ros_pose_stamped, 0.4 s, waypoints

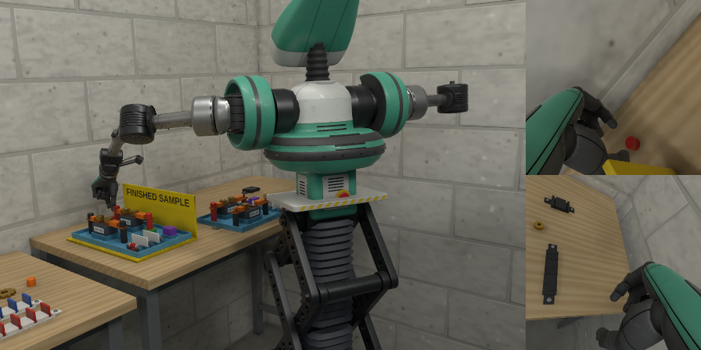R 436 -304 191, 0 0 -100, 100 -1 0, 24, tips 15 20 124, 15 74 126, 7 44 74, -10 40 66, -22 39 59. L 587 529 55, 0 0 -100, -97 -23 0, 19, tips 15 -23 124, 15 -71 126, 6 -44 74, -10 -41 66, -22 -39 59. Base. Camera -1193 642 502, 91 -36 -20, -37 -93 -3
right_pose: {position: {x: 0.4364, y: -0.3037, z: 0.1911}, orientation: {x: 0.711, y: 0.703, z: 0.001, w: 0.000}}
right_gripper: {position: 0.0243}
right_thumb: {thumb_x: 0.0146, thumb_y: 0.0195, thumb_z: 0.1243}
right_index: {index_x: 0.0149, index_y: 0.0740, index_z: 0.1257}
right_middle: {middle_x: 0.0067, middle_y: 0.0436, middle_z: 0.0742}
right_ring: {ring_x: -0.0100, ring_y: 0.0404, ring_z: 0.0661}
right_little: {little_x: -0.0215, little_y: 0.0391, little_z: 0.0595}
left_pose: {position: {x: 0.5875, y: 0.5292, z: 0.0549}, orientation: {x: -0.783, y: 0.622, z: 0.001, w: 0.000}}
left_gripper: {position: 0.0193}
left_thumb: {thumb_x: 0.0147, thumb_y: -0.0229, thumb_z: 0.1243}
left_index: {index_x: 0.0150, index_y: -0.0705, index_z: 0.1257}
left_middle: {middle_x: 0.0063, middle_y: -0.0437, middle_z: 0.0745}
left_ring: {ring_x: -0.0096, ring_y: -0.0407, ring_z: 0.0657}
left_little: {little_x: -0.0216, little_y: -0.0391, little_z: 0.0592}
base: {forward: 0.0000, left: 0.0000, turn_left: 0.000}

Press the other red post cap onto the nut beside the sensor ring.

right_pose: {position: {x: 0.4364, y: -0.3037, z: 0.1912}, orientation: {x: 0.711, y: 0.703, z: 0.001, w: 0.000}}
right_thumb: {thumb_x: 0.0147, thumb_y: 0.0197, thumb_z: 0.1244}
right_index: {index_x: 0.0148, index_y: 0.0738, index_z: 0.1257}
right_middle: {middle_x: 0.0066, middle_y: 0.0437, middle_z: 0.0744}
right_ring: {ring_x: -0.0100, ring_y: 0.0401, ring_z: 0.0658}
right_little: {little_x: -0.0209, little_y: 0.0392, little_z: 0.0589}
left_pose: {position: {x: 0.5877, y: 0.5292, z: 0.0425}, orientation: {x: -0.783, y: 0.622, z: 0.001, w: 0.002}}
left_gripper: {position: 0.0194}
left_thumb: {thumb_x: 0.0144, thumb_y: -0.0235, thumb_z: 0.1242}
left_index: {index_x: 0.0145, index_y: -0.0710, index_z: 0.1257}
left_middle: {middle_x: 0.0062, middle_y: -0.0441, middle_z: 0.0742}
left_ring: {ring_x: -0.0097, ring_y: -0.0408, ring_z: 0.0651}
left_little: {little_x: -0.0214, little_y: -0.0391, little_z: 0.0592}
